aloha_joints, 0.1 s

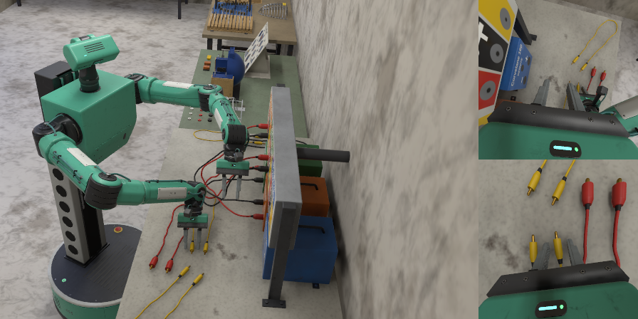R joints 95 24 -116 93 70 -87 135, 639 -183 15, 24 -44 -86, -88 -47 0, 35. L joints 100 2 -88 52 104 -70 -14, 754 -120 268, 21 -44 -87, -90 -44 1, 35. Torso joints 624. Base. Camera 1276 -1234 1287, -34 75 -58, 89 45 7
[1.749, 0.035, -1.538, 0.914, 1.813, -1.215, -0.241, 0.32, 1.651, 0.419, -2.022, 1.632, 1.224, -1.511, 2.362, 0.32, 0.624, 0.000, 0.000, 0.000]

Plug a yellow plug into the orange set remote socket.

[1.749, 0.031, -1.537, 0.906, 1.815, -1.217, -0.245, 0.32, 1.644, 0.418, -2.026, 1.628, 1.221, -1.504, 2.364, 0.00, 0.623, 0.000, 0.000, 0.000]
